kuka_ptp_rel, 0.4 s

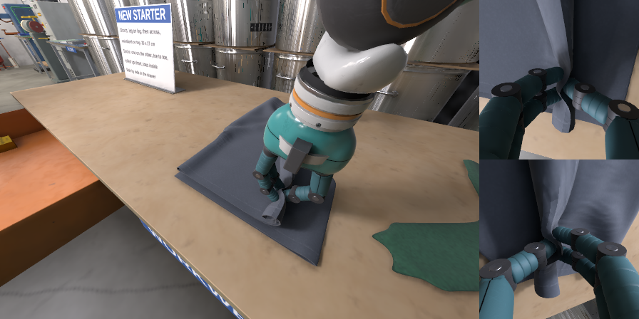R joints 86 60 -106 61 -45 35 119, 640 -340 839, 39 30 -87, 46 76 46, 0, tips 0 -10 145, 12 2 146, -12 3 146. L joints 132 -3 -123 92 -73 37 -27, 355 -131 841, 24 1 -97, -70 -69 -18, 0, tips 0 11 145, 12 -3 147, -12 -2 145. Torso joints 480. Base. Head -15 38. Camera 192 -22 1047, 76 -20 -62, -26 -97 0

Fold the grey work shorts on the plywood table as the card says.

R: PTP_REL {A1 -3.79, A2 2.33, A3 4.41, A4 1.94, A5 2.66, A6 -2.72, A7 -5.08}
L: PTP_REL {A1 0.30, A2 -5.90, A3 0.64, A4 -5.43, A5 3.10, A6 8.46, A7 -0.93}
